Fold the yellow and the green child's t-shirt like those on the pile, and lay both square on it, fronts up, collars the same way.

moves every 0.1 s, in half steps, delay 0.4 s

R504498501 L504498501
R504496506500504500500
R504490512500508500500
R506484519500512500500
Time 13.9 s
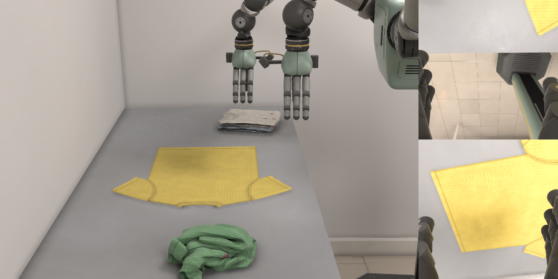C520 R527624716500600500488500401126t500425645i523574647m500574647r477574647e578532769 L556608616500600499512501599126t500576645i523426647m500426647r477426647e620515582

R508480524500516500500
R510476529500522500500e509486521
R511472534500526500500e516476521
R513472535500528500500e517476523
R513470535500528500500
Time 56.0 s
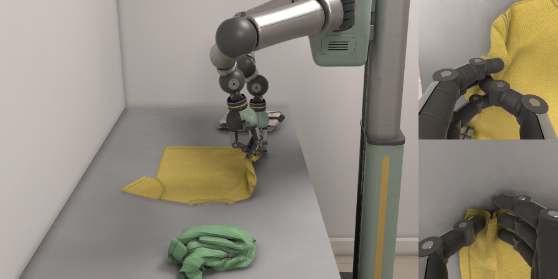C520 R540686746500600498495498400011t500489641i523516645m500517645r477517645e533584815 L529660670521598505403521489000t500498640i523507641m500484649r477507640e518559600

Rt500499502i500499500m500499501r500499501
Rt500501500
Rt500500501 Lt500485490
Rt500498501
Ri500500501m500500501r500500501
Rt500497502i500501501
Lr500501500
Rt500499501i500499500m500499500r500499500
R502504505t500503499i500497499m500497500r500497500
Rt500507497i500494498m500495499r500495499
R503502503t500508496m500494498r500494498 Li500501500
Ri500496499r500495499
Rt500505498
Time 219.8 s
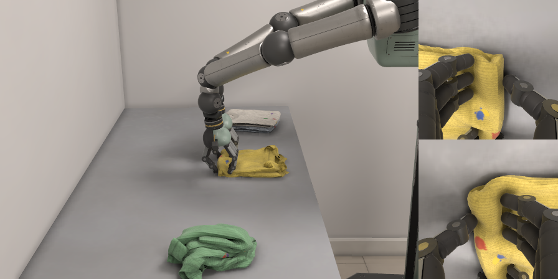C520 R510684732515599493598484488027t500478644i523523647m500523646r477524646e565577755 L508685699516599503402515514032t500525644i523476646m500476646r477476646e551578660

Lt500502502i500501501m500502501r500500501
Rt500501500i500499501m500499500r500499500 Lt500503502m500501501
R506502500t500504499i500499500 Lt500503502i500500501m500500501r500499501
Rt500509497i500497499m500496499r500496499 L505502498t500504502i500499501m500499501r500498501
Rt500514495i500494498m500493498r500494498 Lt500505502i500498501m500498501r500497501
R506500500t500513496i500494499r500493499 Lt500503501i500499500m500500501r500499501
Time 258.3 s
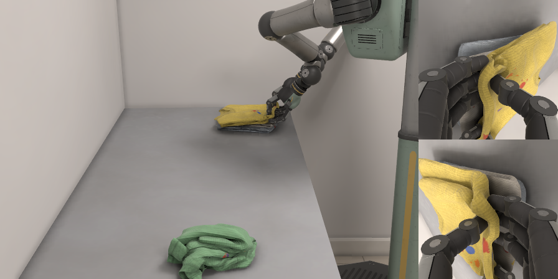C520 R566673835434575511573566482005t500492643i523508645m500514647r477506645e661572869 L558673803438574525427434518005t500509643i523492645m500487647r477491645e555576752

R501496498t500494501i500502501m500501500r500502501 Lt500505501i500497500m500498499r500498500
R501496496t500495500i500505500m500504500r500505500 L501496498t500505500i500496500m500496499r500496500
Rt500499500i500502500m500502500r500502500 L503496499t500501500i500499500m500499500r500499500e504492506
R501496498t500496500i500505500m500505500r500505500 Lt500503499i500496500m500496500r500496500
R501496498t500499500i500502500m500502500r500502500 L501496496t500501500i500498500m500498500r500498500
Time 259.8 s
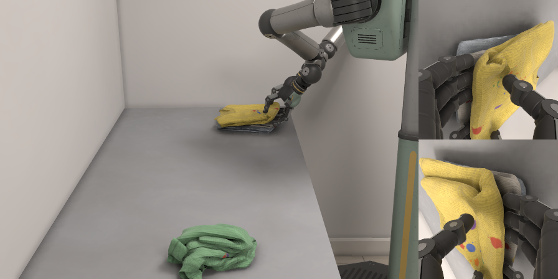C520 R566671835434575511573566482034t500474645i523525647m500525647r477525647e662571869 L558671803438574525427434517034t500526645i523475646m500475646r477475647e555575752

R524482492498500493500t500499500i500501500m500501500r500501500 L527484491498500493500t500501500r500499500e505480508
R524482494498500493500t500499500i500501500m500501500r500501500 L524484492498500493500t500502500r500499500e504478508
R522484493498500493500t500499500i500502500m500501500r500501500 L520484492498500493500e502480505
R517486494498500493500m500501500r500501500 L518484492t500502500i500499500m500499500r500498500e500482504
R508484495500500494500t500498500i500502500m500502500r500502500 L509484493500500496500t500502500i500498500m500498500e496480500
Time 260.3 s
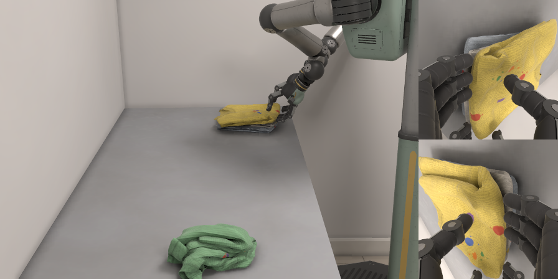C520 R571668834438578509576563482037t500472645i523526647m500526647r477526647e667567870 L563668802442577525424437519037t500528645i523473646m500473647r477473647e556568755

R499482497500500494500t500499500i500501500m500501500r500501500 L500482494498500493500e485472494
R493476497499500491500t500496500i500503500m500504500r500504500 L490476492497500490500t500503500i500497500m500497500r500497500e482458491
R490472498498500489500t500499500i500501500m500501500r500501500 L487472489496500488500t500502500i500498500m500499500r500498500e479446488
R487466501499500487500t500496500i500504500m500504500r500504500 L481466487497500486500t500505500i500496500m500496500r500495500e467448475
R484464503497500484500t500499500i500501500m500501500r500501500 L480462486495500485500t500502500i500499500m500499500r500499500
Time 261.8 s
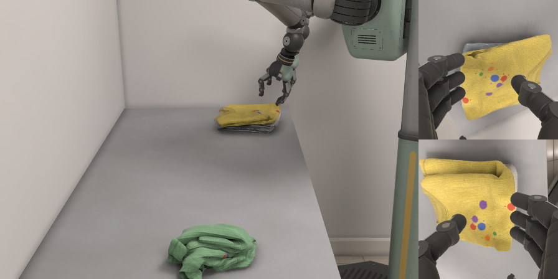C520 R566647836467594505592533478054t500464645i523535647m500535647r477535647e646548868 L554649793469594516409466523056t500538645i523464646m500464647r477464647e535540736

R467476507499500485500t500496500i500504500m500504500r500504500 L462486482495498485500t500505500i500496500m500496500r500496500
R466478506499500485500t500499500i500502500m500501500r500501500 L459486483495500485500t500502500i500498500m500499500r500499500
R463478508500500483500t500495500i500505500m500504500r500504500 L460488481495500485500t500504500i500495500m500496500r500496500
R466478506499500485500t500498500i500501500m500501500r500501500 L460488481495500485500t500501500i500498500m500498500r500498500
R470480506499502487500t500495500i500504500m500504500r500504500 L466490483497500486500t500505500i500496500m500495500r500495500
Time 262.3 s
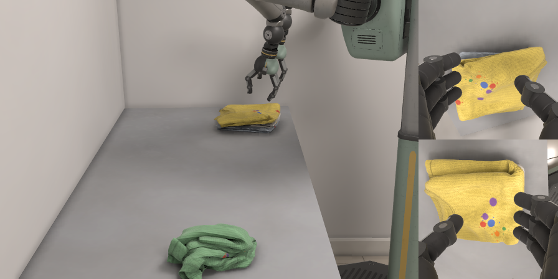C520 R557641838481598502596519478060t500460645i523538647m500538647r477538647e633543864 L544645789483598511405481523064t500541645i523460646m500460647r477460647e527538722

R474484505498502489500t500498500i500501500m500502500r500502500 L471492485498500489500t500502500i500499500m500499500r500499500
R480488503499500491500t500495500i500505500m500505500r500505500e455486466 L477494487497500490500t500505500i500496500m500496500r500496500
R486492503500500494500t500493500i500507500m500507500r500507500e466486472 L484496492t500507500i500493500m500493500r500493500
R493492502501500496500t500490500i500510500m500510500r500510500e477492481 L491496495499500497500t500510500i500490500m500490500r500490500
Rt500489500i500511500m500511500r500511500 Lt500511500i500489500m500489500r500489500
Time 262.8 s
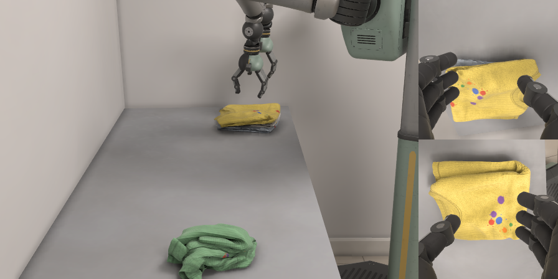C520 R548635841495600500597505477068t500456645i523542647m500542647r477542647e619540856 L534642784497600507403495524072t500546645i523456647m500456647r477456647e524537714

R503498499500500500500t500488500i500511500m500511500r500511500 Lt500511500i500490500m500490500r500490500
Rt500490500i500509500m500509500r500509500 Lt500508500
hold
hold
hold
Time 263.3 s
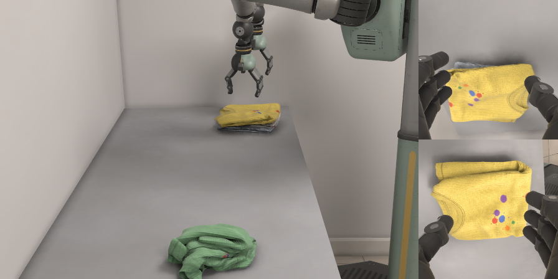C520 R545634841500600500597500477091t500445645i523554647m500554647r477554647e615537852 L531642783501600506403500524094t500556645i523444647m500444647r477444647e523537712

R496508494t500500499i500500499
R488520491i500499499m500499499r500499499
R481532489i500499500
R474542488t500501500i500499500
R471546485m500499500r500499500
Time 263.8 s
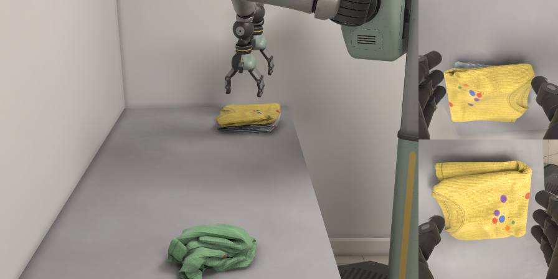C520 R545634841500600500597500477105t500438645i523561647m500561647r477561647e614538852 L531642783501600506403499524105t500562645i523440647m500440647r477440647e523537713

R473546486i500498500
R478546485t500503501m500497501r500497501 L503498497
R478548485t500506501i500497501m500495501r500495501
R479548488t500501500i500499500m500499500r500499500
R481550489t500504500i500497500m500498500r500498500
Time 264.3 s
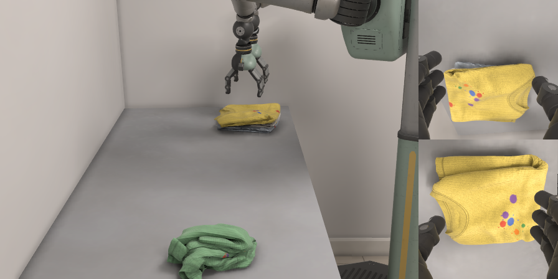C520 R538645839500600500597500477103t500439645i523559647m500559646r477559646e606545846 L531642783501600506403499524105t500562645i523440647m500440647r477440647e523537713

R483552489t500499500i500499500m500501500r500501500
R486552491t500501500m500499500r500499500
R490550492t500505500i500497500m500496500r500496500
R493550491t500501500i500499500m500500499r500500499
R496542492t500504500i500497500m500499500r500499500
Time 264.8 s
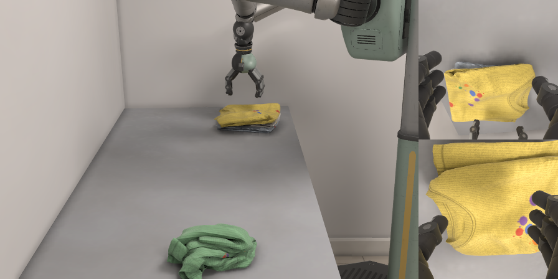C520 R532659836500600500597500477096t500443645i523556647m500556647r477556647e599556838 L531642783501600506403499524105t500562645i523440647m500440647r477440647e523537712

R500530496t500498500i500501500m500502500r500502500
R503514499m500501500r500501500
hold
hold
hold
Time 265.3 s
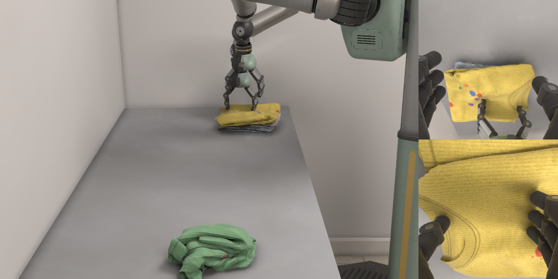C520 R529672834500600500597500477092t500445645i523554647m500555647r477555647e595565832 L531642783501600506403499524105t500562645i523440647m500440647r477440647e523537712

R503502499501500498500
R503500499500500494500
R503500499498500493500
R503500499498500493500
R504498500t500499499
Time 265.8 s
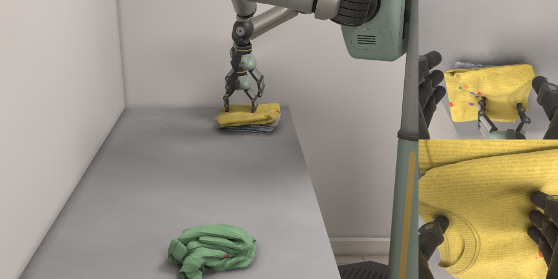C520 R529673834501600500597499477095t500443645i523555647m500555646r477556646e594565831 L531642783501600506403499524105t500562645i523440647m500440647r477440647e523537712

R506498500501502498500
R507500503500504500500
R507500505500504500500
R508498507500504500500
R509498505500504500500
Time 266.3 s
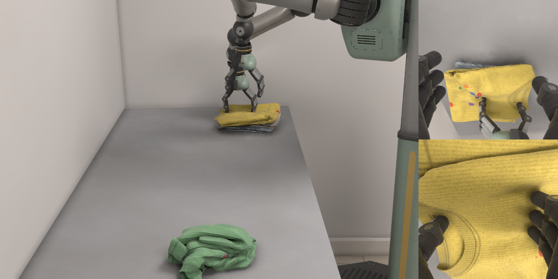C520 R529673834506600499597494476095t500443645i523555647m500556646r477556646e591567825 L531642783501600506403499524105t500562645i523440647m500440647r477440647e523537712

R507498505500506500500
R507498503t500501500
R507498503500504500500
R507498505500504500500
R507500505500504500500
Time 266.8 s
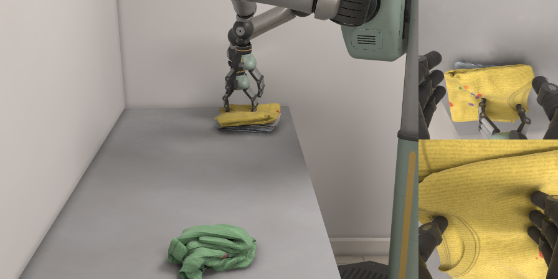C520 R529673835506600498596494472096t500442645i523555647m500556646r477556646e592567826 L531642783501600506403499524105t500562645i523440647m500440647r477440647e523537712

R507500505500506500500
R507498505t500500501
R509498505500504500500
hold
R507500503500502500500
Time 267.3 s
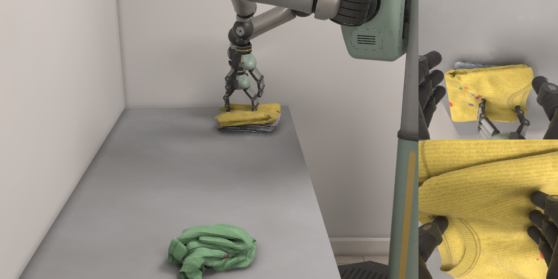C520 R530674837506600498595494468095t500443644i523555647m500556646r477556646e592567827 L531642783501600506403499524105t500562645i523440647m500440647r477440647e523537712

Rt500501500
hold
hold
hold
hold
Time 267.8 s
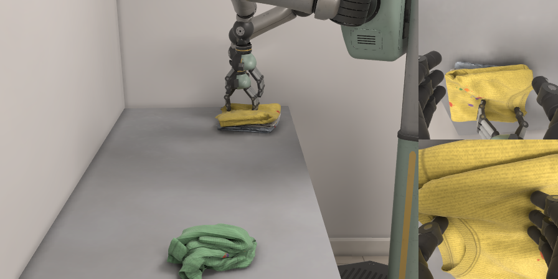C520 R530674838506600498594494466095t500443645i523555647m500556646r477556646e593567828 L531642783501600506403499524105t500562645i523440647m500440647r477440647e523537712

R505484498
R507466498502498501500t500499500i500502500m500501500r500501500
R508446501
R512436502499496502500t500498500m500502500
R516432504501494503500i500501500r500501500
R519432505501496503500i500501500
R521434508499496502500t500498500i500502500m500502500r500502500
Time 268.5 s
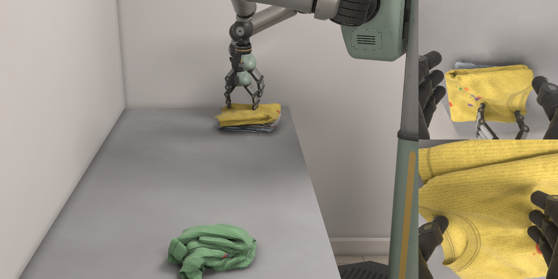C520 R531667838505600499594495467096t500442645i523556647m500556647r477556646e595562832 L531642783501600506403500524105t500562645i523440647m500440647r477440647e523537712

R522436510499496502500i500501500m500501500
R526436512501496503500t500498500i500502500m500502500r500502500e525456524
R528436510501494503500e526452522
R530438511t500498500i500502500m500502500r500502500e530460524
R530442511499496502500e528468521
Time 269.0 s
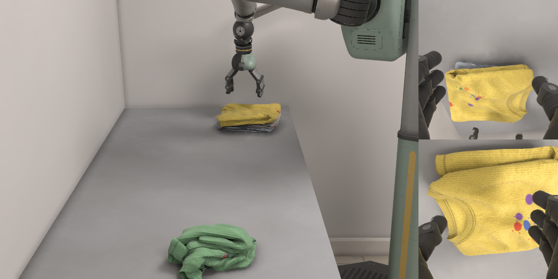C520 R535649840503600499596497471100t500440645i523558647m500558647r477558647e603549843 L531642783501600506403499524105t500562645i523440647m500440647r477440647e523537712

R526454512500496500500r500502500
R520466510500496500500t500499500i500501500m500501500e516476508
R511480504e506480500
Re497496497
hold
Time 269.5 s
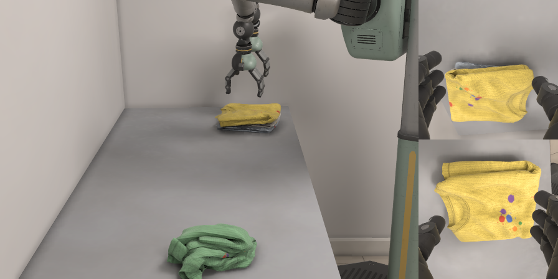C520 R542634844500600500597500475104t500438645i523560647m500560647r477560647e612538850 L531642783501600506403499524105t500562645i523440647m500440647r477440647e523537712

hold
hold
B499504502
R503498497 B498510504
B497518507
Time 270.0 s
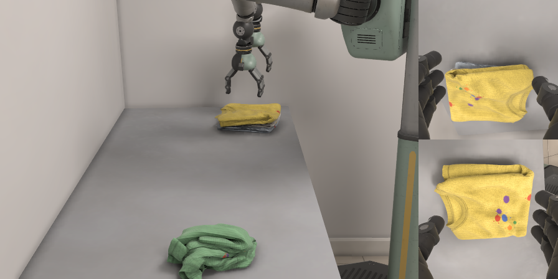C520 R543632844501600500597499476105t500438645i523560647m500560647r477561647e614536851 L531642783501600506403499524105t500562645i523440647m500440647r477440647e523537713

B495525511
B493532514
B492539517
B491545519
B490549522
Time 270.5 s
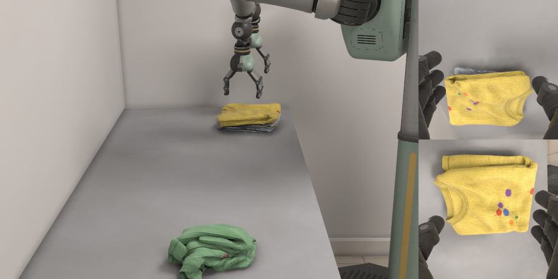C520 R539632836500600500598500478105t500438645i523560647m500560647r477561647e608536843 L527642775501600505402499522105t500562645i523440647m500440647r477440647e521537703

B489554524
B488558525
B487562527
B485566529
R502496494 B485568530
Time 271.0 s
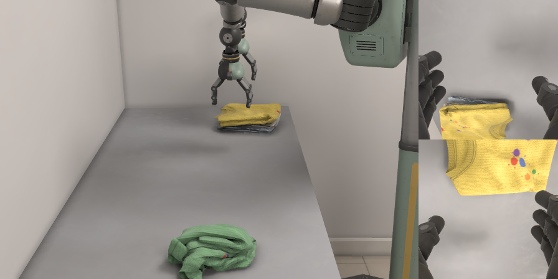C520 R522632802501600500599499486105t500438645i523560647m500560647r477561647e591536816 L515642740500600505401499514105t500562645i523440647m500440647r477440647e514537669

B485568530
B485568530
B485569530
B486569530
B486567529
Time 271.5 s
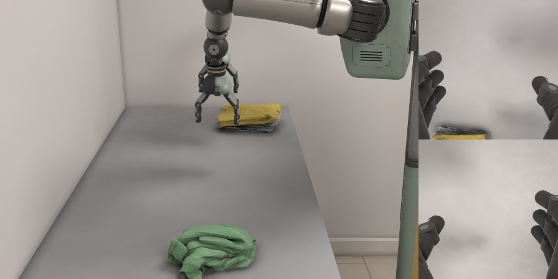C520 R502632752501600500600499497105t500438645i523560647m500560647r477561647e570536773 L503642689500600506400499503105t500562645i523440647m500440647r477440647e510537619

B486564529
B487560527
B488558526
B489552522
B490548521
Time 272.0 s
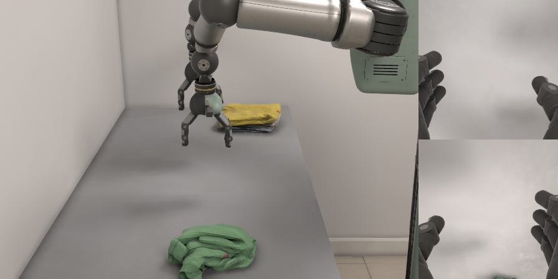C520 R488632699501600500600499508105t500438645i523560647m500560647r477561647e553536728 L495642637499600506400500492105t500562645i523440647m500440647r477440647e511537568

B491542519
B493536516
B494529513
B496523510
B497515506
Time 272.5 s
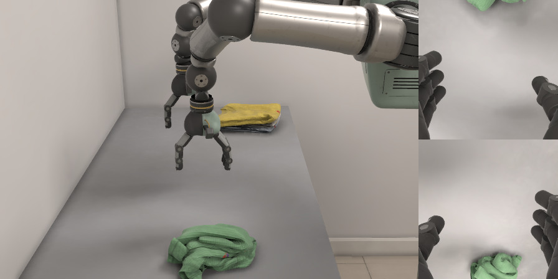C520 R482632658501600500599499517105t500438645i523560647m500560647r477561647e543536692 L494642597499600506401500484105t500562645i523440647m500440647r477440647e515537529

B498508503
hold
hold
hold
hold
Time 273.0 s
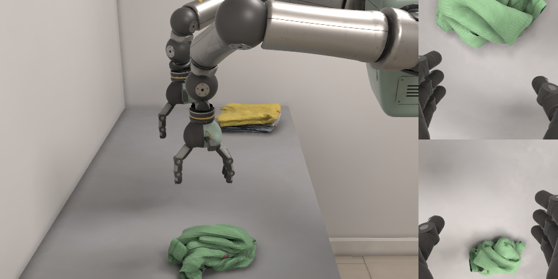C520 R480632642501600501598499520105t500438645i523560647m500560647r477561647e541536678 L495642581498600506402500480105t500562645i523440647m500440647r477440647e518537515

hold
hold
hold
hold
hold
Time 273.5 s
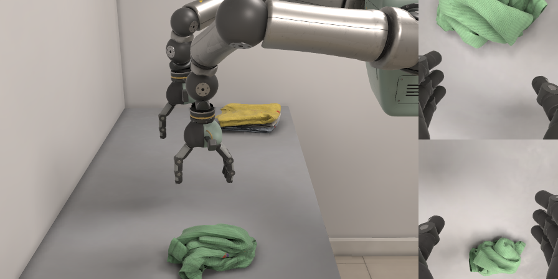C520 R480632643501600500598499520105t500438645i523560647m500560647r477561647e541536679 L495642582498600505402499480105t500562645i523440647m500440647r477440647e518537515

R512502490500502500500 L498498489500504500500
R522508476500506500500 L492498476500510500500
R533514463500510500500 L487498461500516500500
R541518453500512500500 L481498453497520501500
R545520448500512500500 L479500447497520501500
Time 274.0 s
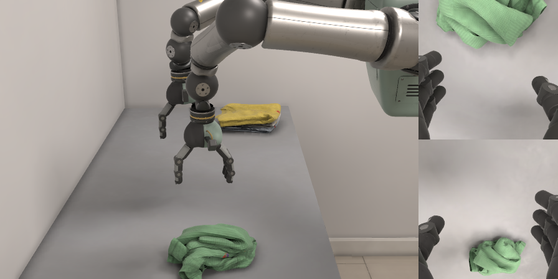C520 R481632642501600500598499519105t500438645i523560647m500560647r477561647e541536679 L495642581498600505402499481105t500562645i523440647m500440647r477440647e518537514

R547522447500514500500e492506486 L478500445497522501500
R547522449500514500500e491498479 L478498445498522499500
R547520449500514500500e491502479 L480496445498522499500
R547520447500514500500 L478498445497522501500
R547522449500514500500 L478498445497524501500
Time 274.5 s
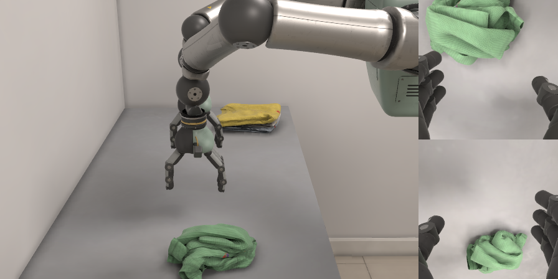C520 R491637630500600500600500508105t500438645i523560647m500560647r477561647e540538678 L489642568499600504400499500105t500562645i523440647m500440647r477440647e520535507

R545522448500514500500 L479498447497524501500
R547522449500514500500 L477498447497522501500
R547522449500514500500 L478498445497522501500e506506479
R547522449500514500500 L480498445500522500500e507508477
R544522450500512500500 L480500445498522499500e505508481
